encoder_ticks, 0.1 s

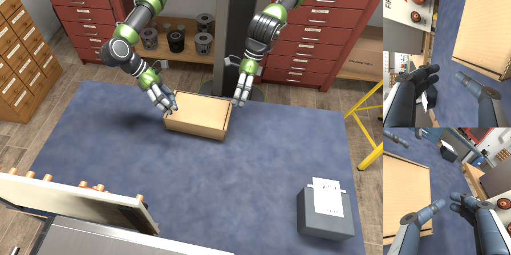R joints 8 18 65 39 -98 -36, 615 -116 136, 47 76 -45, 78 -11 62, 7, tips 0 -12 143, 12 13 145, -12 12 145. L joints -20 -9 101 3 -71 19, 539 77 126, 85 -12 -51, -52 -13 -84, 30, tips 0 24 145, 12 -22 146, -12 -23 147. Torso joints 782. Base. Camera 1080 101 764, -53 -18 -83, -27 96 -4
2144,2255,2788,2494,929,1641,7,0,-12,143,12,13,145,-12,12,145,1825,1947,3193,2087,1242,2261,30,0,24,145,12,-22,146,-12,-23,147,782,0,0,2048

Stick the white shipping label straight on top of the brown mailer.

2139,2234,2812,2577,909,1926,7,0,-13,144,12,13,145,-12,12,145,1910,1948,3146,2057,1351,2208,30,0,24,145,12,-23,146,-12,-23,147,782,0,0,2048
